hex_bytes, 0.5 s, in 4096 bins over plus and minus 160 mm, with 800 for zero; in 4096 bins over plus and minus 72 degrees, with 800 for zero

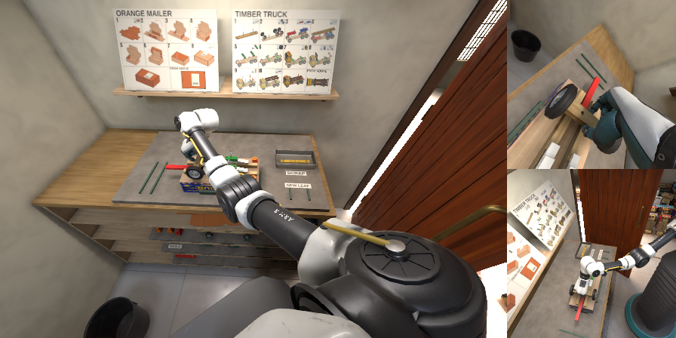R -235 538 574, 14 97 20, -99 14 6, 10, tips 15 29 124, 16 64 125, 7 45 63, -10 42 56, -22 42 51. Base. Head -33 46. Camera 689, 0 72 69, 100 0 0

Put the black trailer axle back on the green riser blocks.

78E5985C87BE80080EFFF800800800800800800800800800800800800800800800800800800800800
